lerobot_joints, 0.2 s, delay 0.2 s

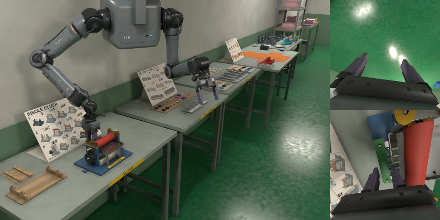R joints -23 55 -30 109 -43 -47 150, 176 -330 107, 0 0 -100, 87 50 0, 34. L joints -11 6 0 127 1 -95 -1, 417 280 331, 34 8 -94, 2 100 9, 94. Torso joints 714. Base. Camera 1657 -688 908, -81 45 -38, 48 88 2
{"right_j1.pos": -23.0, "right_j2.pos": 55.1, "right_j3.pos": -29.6, "right_j4.pos": 108.6, "right_j5.pos": -42.7, "right_j6.pos": -46.8, "right_j7.pos": 149.7, "right_grip.pos": 36, "left_j1.pos": -11.0, "left_j2.pos": 5.6, "left_j3.pos": 0.1, "left_j4.pos": 126.5, "left_j5.pos": 0.7, "left_j6.pos": -95.4, "left_j7.pos": -0.7, "left_grip.pos": 100, "t1.pos": 714.2, "forward.pos": 0.0, "left.pos": 0.0, "turn_left.pos": 0.0}

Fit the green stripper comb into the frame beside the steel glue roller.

{"right_j1.pos": -25.3, "right_j2.pos": 60.9, "right_j3.pos": -24.0, "right_j4.pos": 119.6, "right_j5.pos": -54.0, "right_j6.pos": -47.4, "right_j7.pos": 163.2, "right_grip.pos": 36, "left_j1.pos": -11.0, "left_j2.pos": 5.6, "left_j3.pos": 0.1, "left_j4.pos": 126.5, "left_j5.pos": 0.7, "left_j6.pos": -95.4, "left_j7.pos": -0.6, "left_grip.pos": 100, "t1.pos": 714.2, "forward.pos": -0.1, "left.pos": 0.0, "turn_left.pos": 0.0}
